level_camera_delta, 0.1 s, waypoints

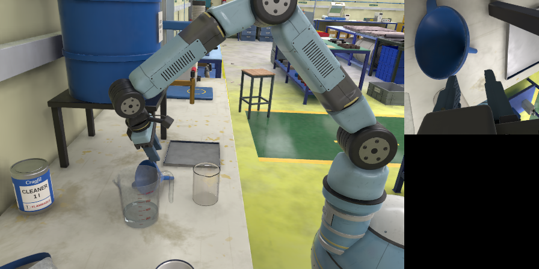R -129 449 907, 27 88 38, 1 -40 92, 35. Camera 586, 1 39 92, 100 -3 0

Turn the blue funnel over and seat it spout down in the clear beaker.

R470505500513526480500
